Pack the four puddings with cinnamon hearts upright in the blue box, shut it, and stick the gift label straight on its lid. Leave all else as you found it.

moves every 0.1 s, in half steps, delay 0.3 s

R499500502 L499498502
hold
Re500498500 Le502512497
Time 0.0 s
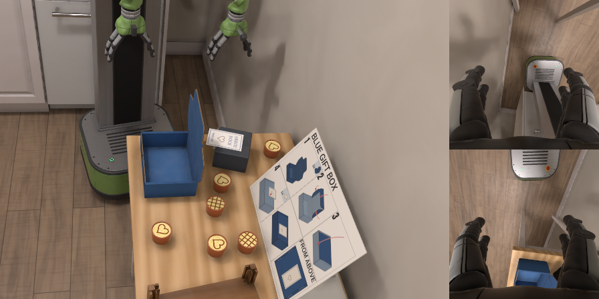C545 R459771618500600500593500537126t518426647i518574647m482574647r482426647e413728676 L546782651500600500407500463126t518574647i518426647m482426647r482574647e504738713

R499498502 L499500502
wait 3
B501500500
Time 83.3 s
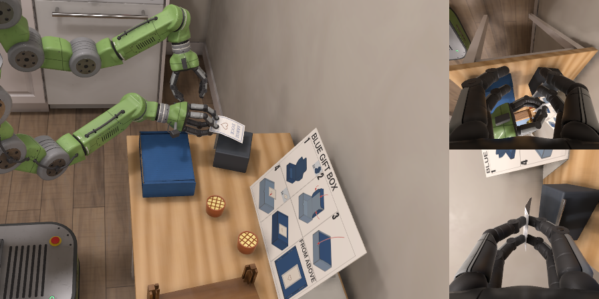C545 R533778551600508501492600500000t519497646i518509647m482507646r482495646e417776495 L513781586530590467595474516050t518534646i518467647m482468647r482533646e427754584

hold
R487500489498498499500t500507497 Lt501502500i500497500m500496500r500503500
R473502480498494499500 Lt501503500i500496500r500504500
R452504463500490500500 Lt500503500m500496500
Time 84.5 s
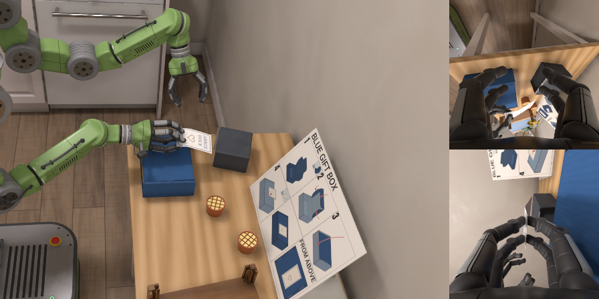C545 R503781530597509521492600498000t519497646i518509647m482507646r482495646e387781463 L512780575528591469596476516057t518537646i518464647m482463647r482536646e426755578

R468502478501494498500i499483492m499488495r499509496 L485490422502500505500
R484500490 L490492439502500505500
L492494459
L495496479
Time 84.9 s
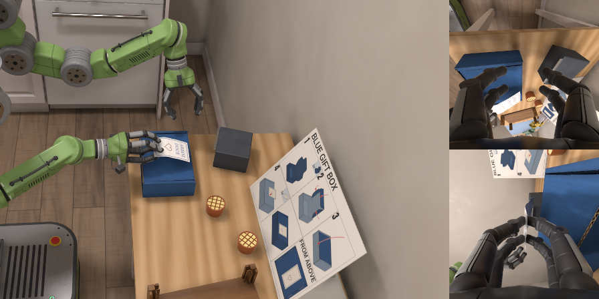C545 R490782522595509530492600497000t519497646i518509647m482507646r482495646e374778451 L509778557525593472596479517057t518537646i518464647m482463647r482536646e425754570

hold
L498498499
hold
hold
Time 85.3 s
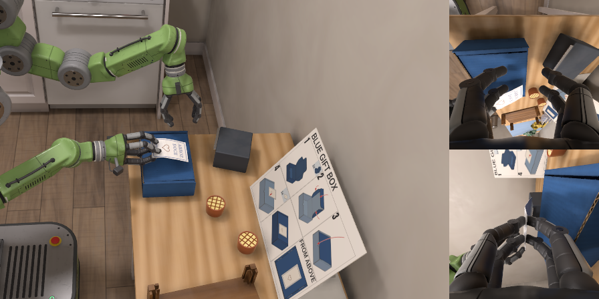C545 R490782522595508530492600497000t519497646i518508647m482507646r482495646e373777451 L508777552523593472597481516057t518537646i518464647m482463647r482536646e425754567

hold
hold
R499502502 L499500502
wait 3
R498500499499500504500 L503502486506500502500
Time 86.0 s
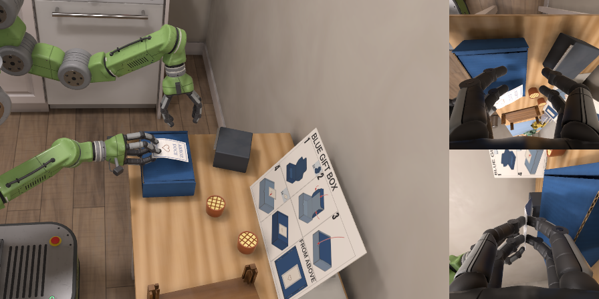C545 R490783522595508530492600497000t519497646i518508647m482507646r482495646e374778451 L508777552523593472597481516057t518537646i518464647m482463647r482536646e425754568

R498502499497500508500i499483491m499489495r499510496 L512506468510498502500
R499506497497502509500 L521508452516496502500
R501508498496502511500 L525512441520496503500
R501508498495502513500 L528514436520496503500
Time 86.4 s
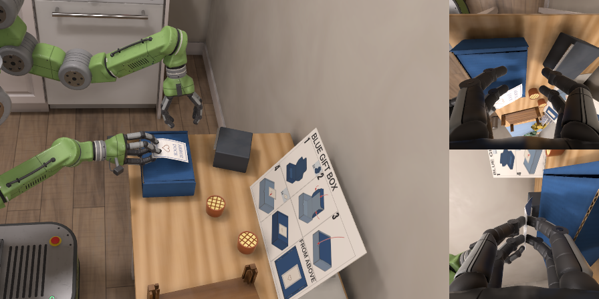C545 R490783522595511530489599497000t519497646i518508647m482507646r482495646e374777451 L510778549523594476597481516057t518537646i518464647m482463647r482536646e426753565

R501510498496502516500t501506497i499483491m499489494r499510495 L527516437518496502500
R500508500495502519500 L517518447517496500500
R499504502494500523500i499483491m499489494r499510495 L507524458517496500500
R497504503491500524500t500507497i499483491m499489495r499509496 L501528467515498501500
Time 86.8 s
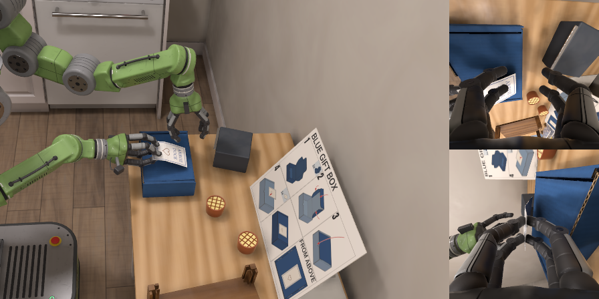C545 R491785521594521528480598494000t519497646i518508647m482507646r482495646e375776452 L516782536520597490597482516057t518537646i518463647m482463647r482536646e433749556

R497502503492500523500 L500528470513498500500
R499502504496500518500 L499524480508498501500
R499502502498498510500 L498520489
L497518497
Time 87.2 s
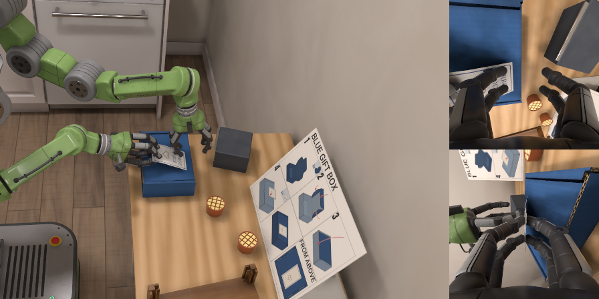C545 R491787521589538526464593489000t519497646i518508647m482507646r482495646e377773455 L517787528519598501597481516057t518537646i518463647m482463647r482536646e435749549

L497516501501500498500
L497516503
L497516501
L497516501
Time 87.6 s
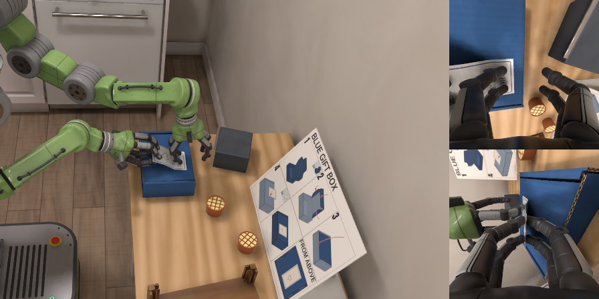C545 R491788521587542526460591488000t519497646i518508647m482507646r482495646e378773456 L518792527519598503597481516057t518537646i518463647m482463647r482536646e435750548

Ri499484491m499489495r499510495
Li500498501
hold
Rt500505498i499488494m499492497r499507497 Lm500499501
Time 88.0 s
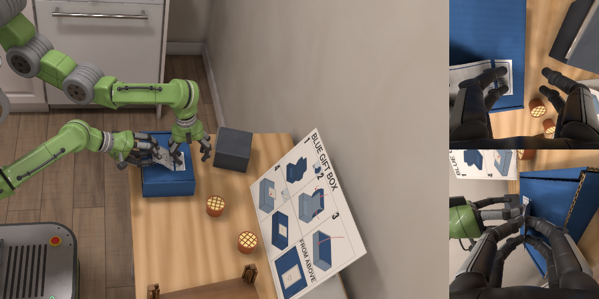C545 R491788522587542526460591488000t519496646i518508646m482507646r482495646e378773456 L517792527519598503597481516057t518537646i518464646m482464646r482536646e435750548

Rt500502499i500496498m500497499r500503499
Rt500499500i500501500m500501500r500499500
Rt500498500i500501500r500499500 Li500498501
Rt500498500i500501500m500502500r500498500
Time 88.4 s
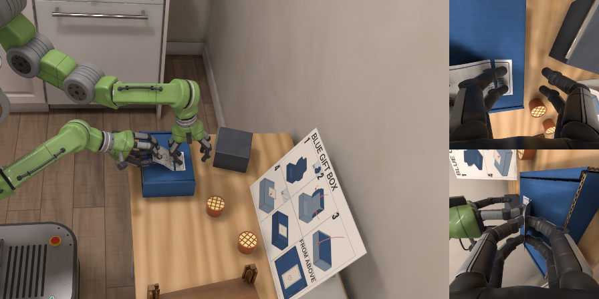C545 R491788522587542526460591488000t519496646i518509646m482507646r482494646e378773456 L517792527518598503597482516057t518537646i518464646m482464646r482536646e435750548

Rt500497500i500502500m500502500r500498500 Li500497502m500498502
Rt500493500i500505500m500506500r500494500
Rt500490500i500510499m500509500r500491500
Rt500491500i500510499m500507500
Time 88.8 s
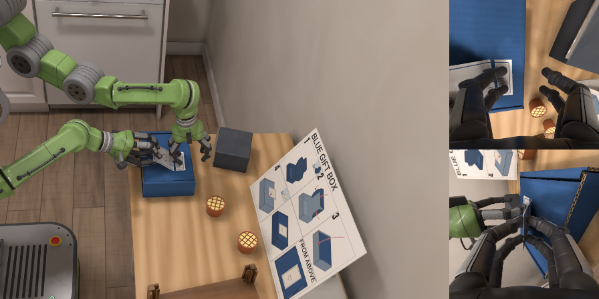C545 R491787522587542526460591488001t519494646i518511647m482509646r482492647e378773456 L517792527518598503597481516057t518537646i518464646m482464646r482536646e435750548

Ri500509499m500503500 Li500496501
Rm500501500
R498498499
R494498498 Lm500497501
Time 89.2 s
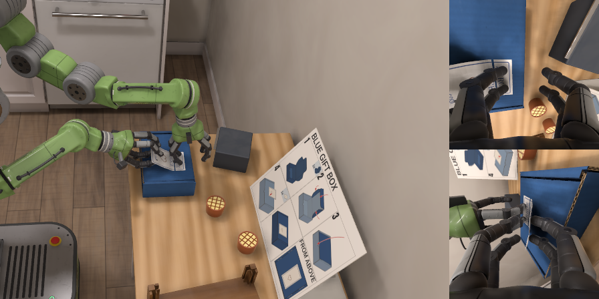C545 R490787522587542526460591488022t519484646i518521646m482517646r482484647e378773456 L517792527518598503597481516057t518537646i518464647m482464647r482536646e435750548

R492498497t499500500i500500501 Li500496501
R492498497i500498500 Li500496501
R491498497i500496500
R490498498i500495499
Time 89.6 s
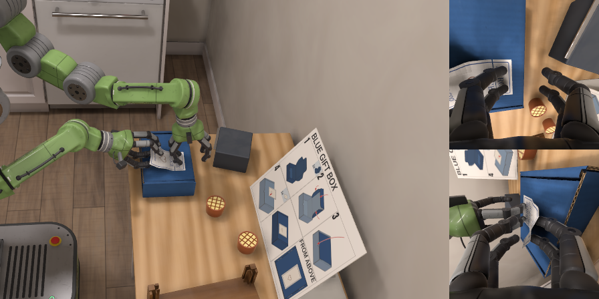C545 R490787522587542526460591488026t519483646i518525647m482517646r482483647e378773456 L518792527518598503597481516057t518537646i518463647m482463647r482536646e435750548

R490498498i500494498
R489498496i500494498
R489496496i500494498
R487496495i500494498
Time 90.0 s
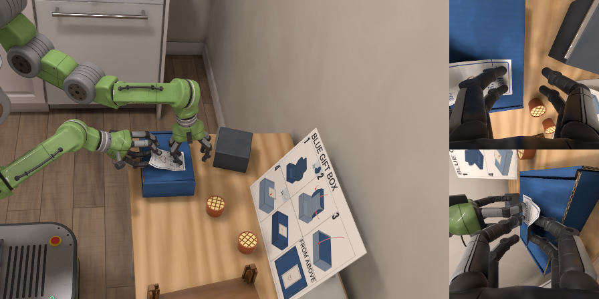C545 R489787522587542527460591488024t518483646i518523648m482517646r482483647e377773455 L518792527518598503597482516058t518537646i518463647m482463647r482536646e435750548

R487496495
R487498495497502501500i500494497 Lm500499501
R489498496
R489496496
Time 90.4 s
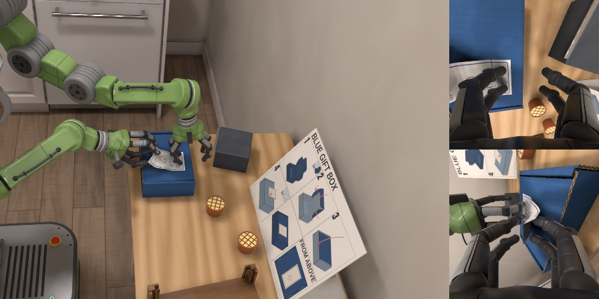C545 R487787521587542527460591488022t518483646i518521648m482517646r482483647e376772454 L518792527518598503597482516058t518537646i518462647m482462647r482536646e435750548

R487496495i500495497
R487496495 Lm500500501
R487496495 Li500499500m500501500
R487496495i500495496
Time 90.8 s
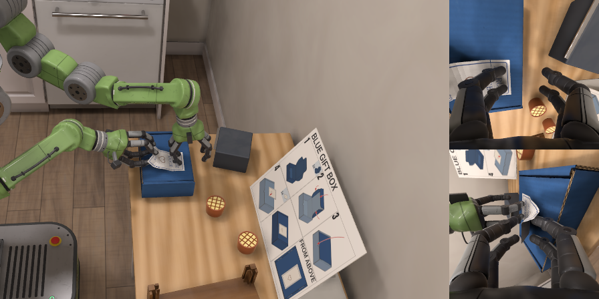C545 R486787521587542526460591488021t518483646i518519647m482517646r482483647e376772453 L518792527518598503597482516059t518537646i518461647m482461647r482536646e435750548

Ri500496497 Li500500501
Ri500497498 Lm500502501
Ri500498499 Li500501501
R498500499i500501501
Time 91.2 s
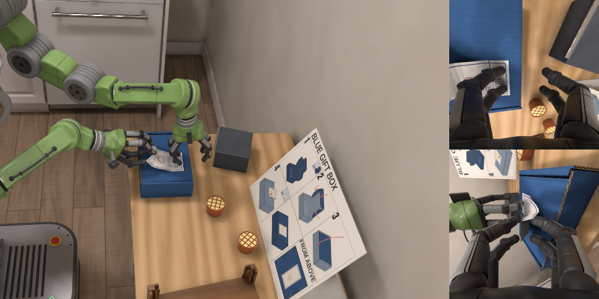C545 R485787521587542526460591488020t518483646i518519646m482517646r482483647e375772452 L518792527518598503597482516060t518537646i518461646m482462646r482536646e435750548

Li500500501
Ri500500501
hold
Lm500500501
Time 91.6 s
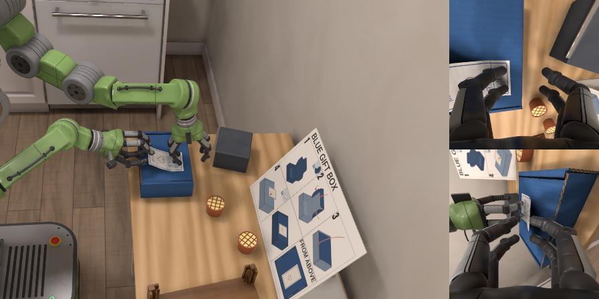C545 R484786520587542526460591488019t518483646i518517646m482517646r482483647e375772451 L517792526518598503597481516058t518537646i518463646m482464646r482536646e435750548

Li500500502
hold
R501500503 Lm500499501
R503500503
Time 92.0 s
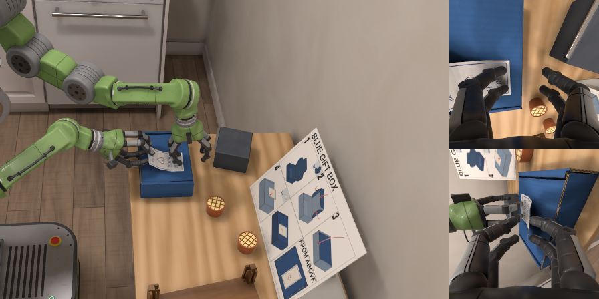C545 R484786520587542526460591488018t518483646i518517646m482517646r482483647e375772451 L517792526518598503597482516058t518537646i518463646m482464647r482536646e435750548

Li500500501
hold
hold
R496500501 Lm500499500
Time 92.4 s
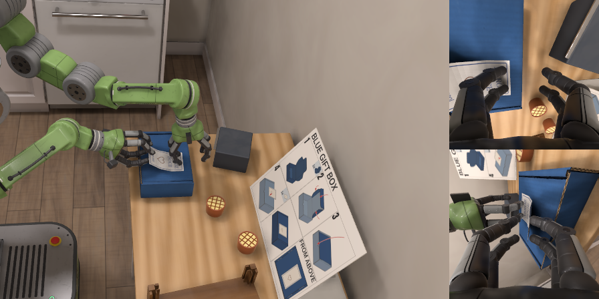C545 R484786520587542526460591488018t518483646i518517646m482517646r482483647e375772452 L517792527518598503597482516058t518537646i518463647m482464647r482536646e435750548

R491498497
R488492485
R487484472501500498500e474496484
R483470460504500489500
